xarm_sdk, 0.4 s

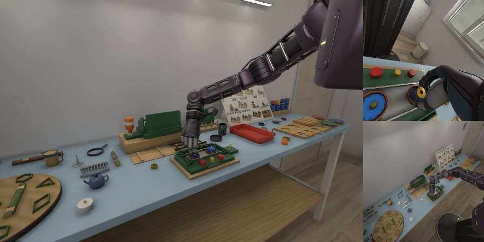R 435 -214 55, 0 0 -100, -31 95 0, 30, tips 12 18 105, 20 61 106, 6 60 105, -8 34 56, -17 33 50. Base. Camera 144 316 355, 52 -80 -29, -84 -55 -1
arm.set_servo_cartesian([434.7, -214.5, 55.3, -179.9, 0.2, -162.2])
arm.set_gripper_position(318)
arm.move_thumb(12.5, 17.9, 104.8)
arm.move_index(20.1, 60.9, 105.5)
arm.move_middle(5.9, 60.3, 104.9)
arm.move_ring(-8.0, 34.3, 55.7)
arm.move_little(-17.5, 32.5, 50.2)
base.move(0.0, 0.0, 0.0)

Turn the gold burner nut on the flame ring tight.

arm.set_servo_cartesian([433.7, -216.6, 55.3, -179.8, 0.1, -162.2])
arm.set_gripper_position(41)
arm.move_thumb(13.5, 32.5, 101.9)
arm.move_index(19.2, 51.0, 103.8)
arm.move_middle(5.2, 52.2, 103.9)
arm.move_ring(-8.0, 34.3, 54.7)
arm.move_little(-17.5, 32.5, 49.2)
base.move(0.1, 0.1, 0.0)
